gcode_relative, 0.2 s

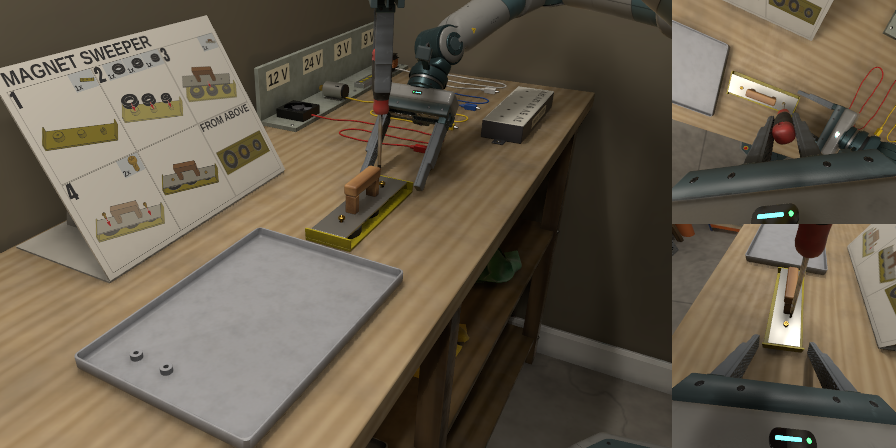R 569 -105 22, 13 69 -71, 98 -19 0, 90. L 582 -60 200, 0 0 -100, 33 -95 0, 32. Camera 338 875 473, 28 -83 -48, -95 -32 0

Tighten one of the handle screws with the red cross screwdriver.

T1 G91 G1 X0.0 Y-0.4 Z-0.1 A0.0 B0.0 C0.0 S50.2
T2 G91 G1 X0.0 Y0.0 Z0.0 A0.0 B0.0 C0.0 S0.6
